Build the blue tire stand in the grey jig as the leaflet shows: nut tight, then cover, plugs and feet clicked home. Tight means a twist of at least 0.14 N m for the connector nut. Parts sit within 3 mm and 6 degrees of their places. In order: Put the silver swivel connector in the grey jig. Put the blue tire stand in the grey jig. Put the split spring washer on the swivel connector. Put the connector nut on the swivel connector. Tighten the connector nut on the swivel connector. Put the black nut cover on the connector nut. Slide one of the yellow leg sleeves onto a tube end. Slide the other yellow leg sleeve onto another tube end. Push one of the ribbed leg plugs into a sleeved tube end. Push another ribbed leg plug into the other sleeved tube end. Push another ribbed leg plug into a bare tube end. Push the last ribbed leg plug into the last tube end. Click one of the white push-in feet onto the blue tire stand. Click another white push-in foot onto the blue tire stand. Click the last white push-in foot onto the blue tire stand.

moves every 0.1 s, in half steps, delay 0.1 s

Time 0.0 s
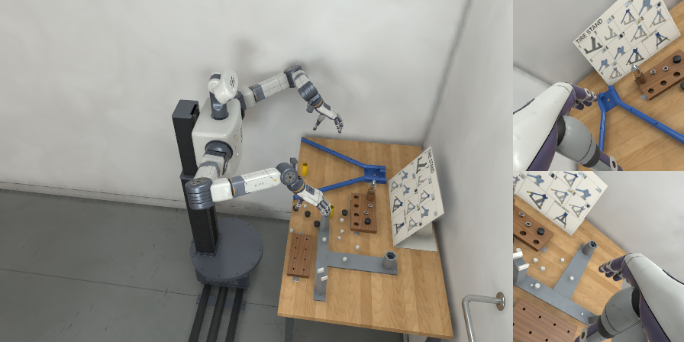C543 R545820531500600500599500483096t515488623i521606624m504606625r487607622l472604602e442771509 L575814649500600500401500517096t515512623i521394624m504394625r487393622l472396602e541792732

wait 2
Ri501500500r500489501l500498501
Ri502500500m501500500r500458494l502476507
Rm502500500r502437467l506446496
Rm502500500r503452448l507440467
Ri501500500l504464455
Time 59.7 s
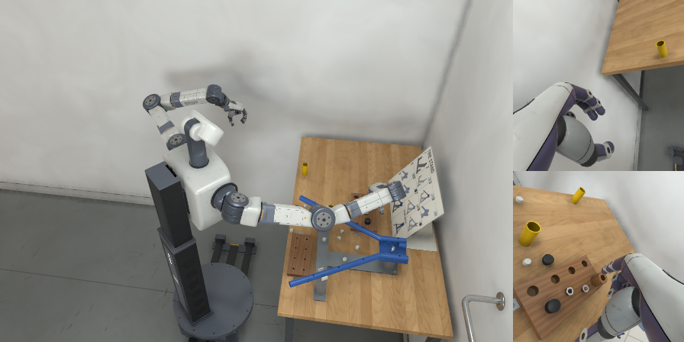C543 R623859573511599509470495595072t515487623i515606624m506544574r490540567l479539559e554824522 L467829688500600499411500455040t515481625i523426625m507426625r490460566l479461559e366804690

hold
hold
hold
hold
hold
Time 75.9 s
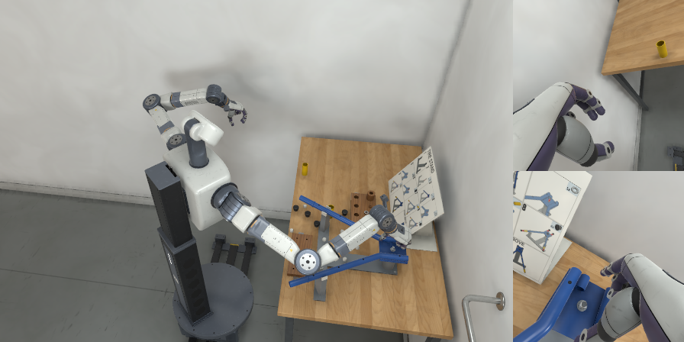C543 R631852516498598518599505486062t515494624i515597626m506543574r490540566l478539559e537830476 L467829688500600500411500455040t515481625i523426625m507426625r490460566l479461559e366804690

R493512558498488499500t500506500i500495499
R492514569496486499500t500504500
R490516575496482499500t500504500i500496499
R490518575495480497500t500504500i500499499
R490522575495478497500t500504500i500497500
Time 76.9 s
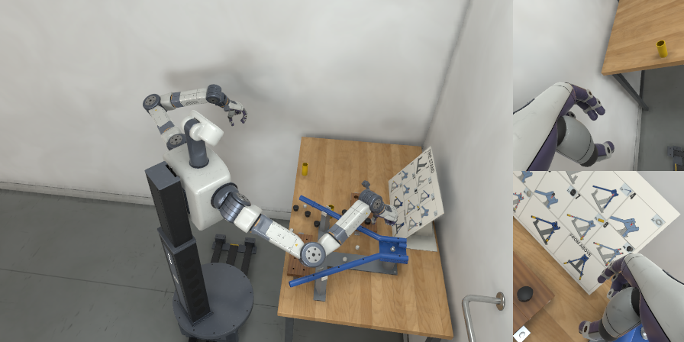C543 R626861548497599510599502516042t515507625i515585626m506543574r490540566l478539559e542838489 L467829688500600500411500455040t515481625i523425625m507426625r490460566l479461559e366804690

R489530574495476497500t500509500i500496500
R489528574495476497500t500503500i500496500
R489526574495476497500t500508500i500495500
R491526573497478497500t500503500i500495500
R489528574497478497500t500508500i500495500
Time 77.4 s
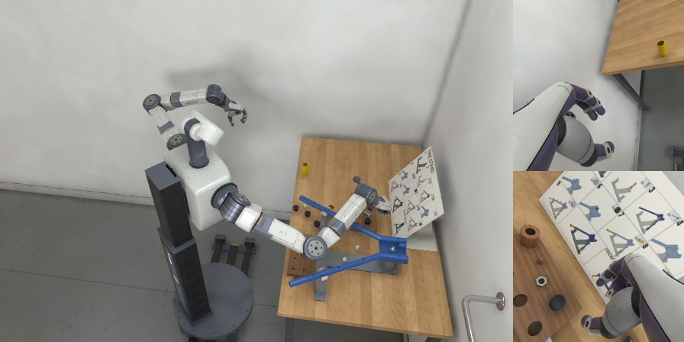C543 R624869568498600504593500538028t515517625i515577626m506543574r490540566l478539559e545842501 L467829688500600500411500455040t515481625i523425625m507426625r490460566l479461559e366804690

R489528572495480497500t500504500i500495500
R491532571495480497500t500504500i500494500
R492536560497484497500t500504500i500494500
R493540550498486499500t500505500i500494500
R495538533498490499500t500501500i500498500
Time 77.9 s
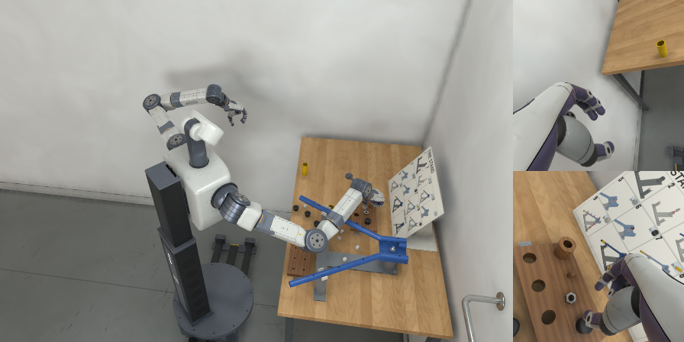C543 R621877583499600501586500551017t516524625i515569626m506543574r490540566l478539559e545845511 L467829688500600500411500455040t515481625i523425625m507426625r490460566l479461559e366804690

R495534520499492498500t500505499i500494499m500500499r500500499l501500499
R498520507t499502500i499499500m499500500r500501500l501500500
Rm500500501r500500501
R500500500500500500500i500501500m500500501r500500501l500500501
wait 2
R501514502
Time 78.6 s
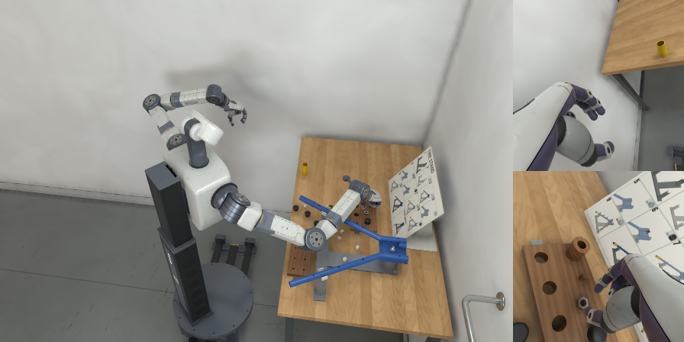C543 R621881586500600500584500554014t515526625i515566625m506543574r490540567l479539560e545847513 L467829688500600500411500455040t515481625i523425625m507426625r490460566l479461559e366804690

R502528501
R501538502
R502536499
R501532502
R500528500
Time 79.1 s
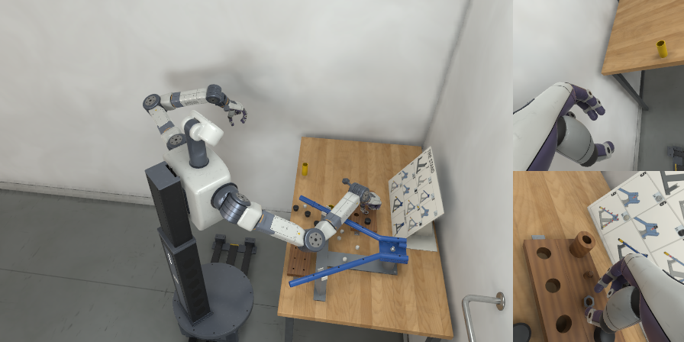C543 R621888586500600500584500554014t515526625i515566625m506543574r490540567l479539560e544849514 L467829688500600499411500455040t515481625i523425625m507426625r490460566l479461559e366804690

R500518500
hold
R500502500
Rt500507500i500495500
hold
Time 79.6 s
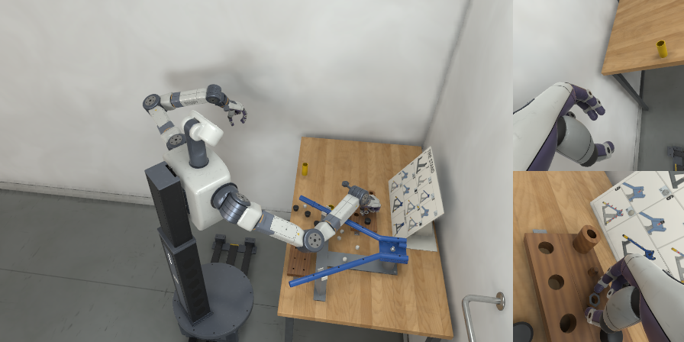C543 R621891586500600500584500554012t515527625i515565625m506543574r490540567l479539560e543850514 L467829688500600500411500455040t515481625i523425625m507426625r490460566l479461559e366804690

Rt500507499i500495500
Rt500505499i500495500
Rt501509498i501493498m500500499r500500499l500500499
Rt502516495i503485495m500500497r500500497l500500497
Rt503523491i504479491l501500497
